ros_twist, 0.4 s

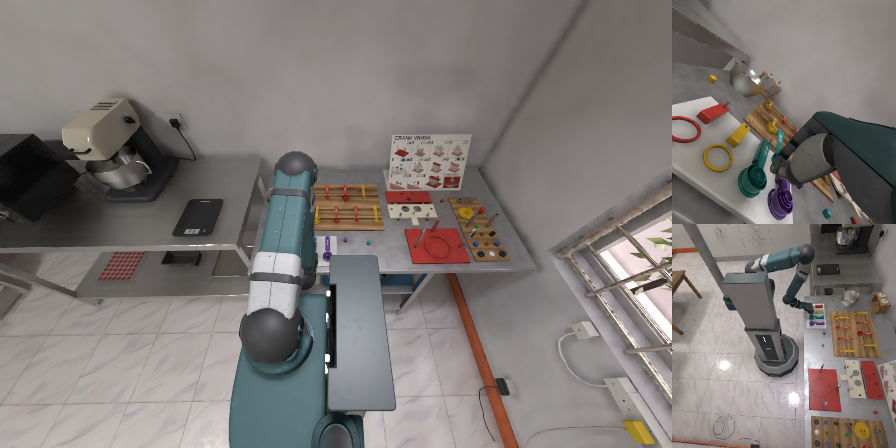R 42 -384 86, -7 -38 -92, -3 -92 38, 0, tips 16 40 124, 17 50 125, 6 43 67. Base. Head -90 53. Camera -60 99 922, 0 -60 -80, -100 0 0

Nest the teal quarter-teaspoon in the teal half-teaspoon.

twist: {linear: {x: -0.003, y: -0.002, z: -0.043}, angular: {x: 0.20, y: 0.01, z: 0.01}}
gripper: {position: 0.000}
thumb: {thumb_x: 0.000, thumb_y: 0.000, thumb_z: 0.000}
index: {index_x: 0.000, index_y: 0.000, index_z: 0.000}
middle: {middle_x: 0.000, middle_y: 0.000, middle_z: 0.000}
cmd_vel: {linear: {x: 0.000, y: 0.000}, angular: {z: 0.000}}
head: {pan: 0.00, tilt: 0.00}
